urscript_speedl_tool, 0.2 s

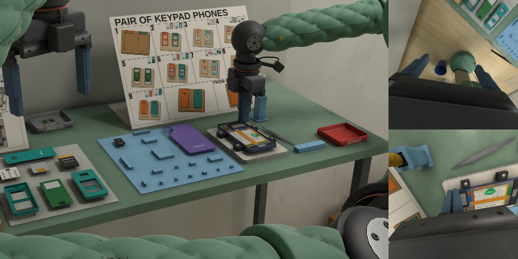R 143 567 1354, 0 100 0, 45 0 -89, 2. L -204 302 785, 0 100 0, 64 0 77, 110. Camera 604, 1 41 91, 100 -3 0

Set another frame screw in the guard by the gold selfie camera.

speedl(in_tool([0.000, 0.000, 0.000, 0.00, 0.00, 0.00]), a=5) # right
rq_move(241) # right
speedl(in_tool([0.000, 0.000, 0.000, 0.00, 0.00, 0.00]), a=5) # left
rq_move(0) # left
